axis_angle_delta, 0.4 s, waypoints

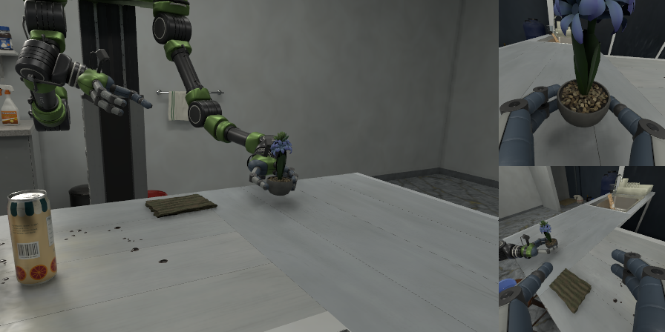R 702 -42 267, 64 64 -42, 71 -71 0, 86, tips 0 -52 145, 12 51 147, -12 51 147. L 795 314 57, 97 -8 -25, -8 -100 0, 63, tips 0 43 145, 12 -38 147, -12 -36 146. Camera 1604 -184 324, -87 44 -22, 44 90 2

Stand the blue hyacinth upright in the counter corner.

right position: 0.0 0.0 0.0; gripper: 8.7; thumb: 0.0 -0.1 0.0; index: 0.0 0.0 0.0; middle: 0.0 0.0 0.0
left position: 0.1 1.6 -3.0; rotation: -0.01 -0.04 1.00 8.6; gripper: 4.8; thumb: 0.0 -1.1 -0.1; index: 0.0 1.0 -0.1; middle: 0.0 0.9 -0.1
